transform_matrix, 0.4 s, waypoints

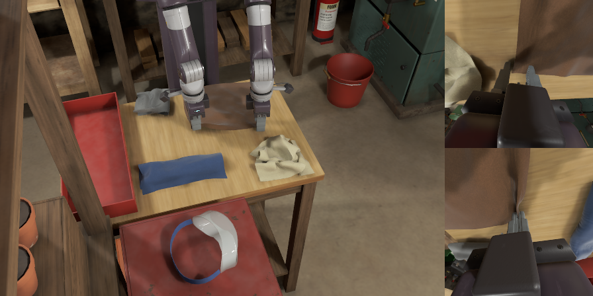R 532 -102 821, -1 0 -100, 100 1 -1, 2. L 570 103 814, -4 1 -100, -98 20 4, 36. Base. Camera 1597 -250 1874, -66 14 -74, 24 97 -3
right matrix: -0.007 1.000 -0.007 0.532 1.000 0.007 0.002 -0.102 0.002 -0.007 -1.000 0.821; gripper: 0.002
left matrix: -0.202 -0.979 -0.036 0.570 -0.979 0.201 0.011 0.103 -0.003 0.037 -0.999 0.814; gripper: 0.036
base: 0.000 0.000 0.000

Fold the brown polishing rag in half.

right matrix: -0.007 1.000 -0.008 0.532 1.000 0.007 -0.003 -0.102 -0.003 -0.008 -1.000 0.821; gripper: 0.001
left matrix: -0.201 -0.979 -0.035 0.570 -0.980 0.201 0.011 0.103 -0.003 0.037 -0.999 0.808
